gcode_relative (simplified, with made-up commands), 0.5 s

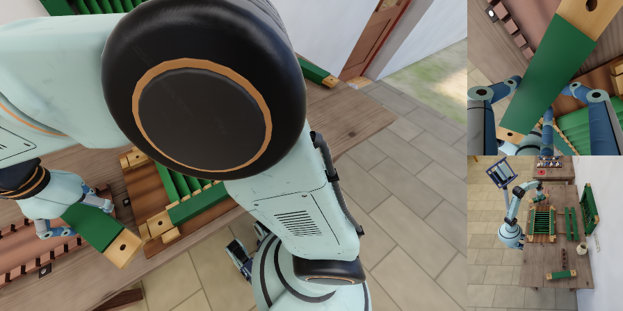R 333 370 97, -3 1 -100, 39 -92 -2, 60, tips 0 -50 147, 25 21 145, -25 21 145. Base. Head -37 56. Camera 34 168 517, 45 -33 -83, -60 -80 0

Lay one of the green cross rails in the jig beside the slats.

G91 G1 X28.2 Y-100.1 Z12.7 A-0.9 B0.9 C-22.5 S45.0
